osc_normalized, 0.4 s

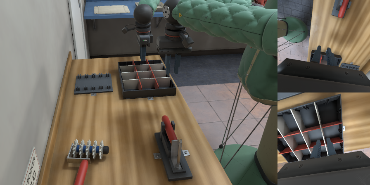R 676 -9 951, 0 0 -100, 20 -98 0, 20. L 562 319 1044, 0 0 -100, 98 19 0, 20. Camera 644 1129 1436, 4 -86 -52, -100 -5 1

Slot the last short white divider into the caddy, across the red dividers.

[-0.235, -0.047, 0.476, 0.000, 0.000, 0.000, 0.63, -0.006, 0.002, 0.003, 0.000, 0.000, 0.000, 0.64]
